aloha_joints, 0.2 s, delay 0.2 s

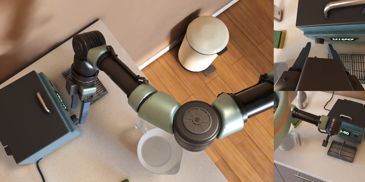R joints 6 90 103 79 -60 -91 -78, 541 -284 82, 52 26 -81, -7 -94 -34, 50. Torso joints 644. Camera 471 -85 824, -14 -19 -97, -80 60 0
[0.098, 1.569, 1.802, 1.379, -1.041, -1.590, -1.363, 0.63, 0.644]

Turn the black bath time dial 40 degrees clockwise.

[0.102, 1.663, 1.729, 1.501, -1.126, -1.714, -1.418, 0.63, 0.644]
